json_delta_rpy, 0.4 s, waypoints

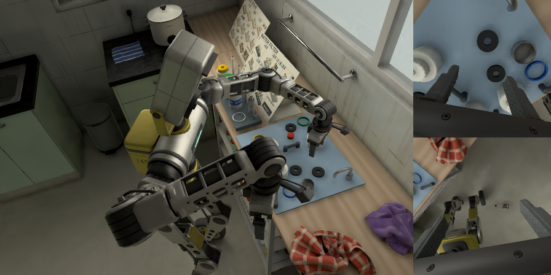R 368 -270 479, 0 0 -100, 0 -100 0, 110. L 511 237 147, -1 0 -100, -41 -91 1, 69. Base. Camera 412 -639 1158, -26 63 -74, 96 26 -12

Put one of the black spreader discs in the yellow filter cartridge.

{"right": {"position": {"x": -0.3, "y": 0.1, "z": 0.2}}, "left": {"position": {"x": 26.0, "y": -19.4, "z": -18.1}, "rotation": {"roll": -0.1, "pitch": -0.5, "yaw": -0.4}}}
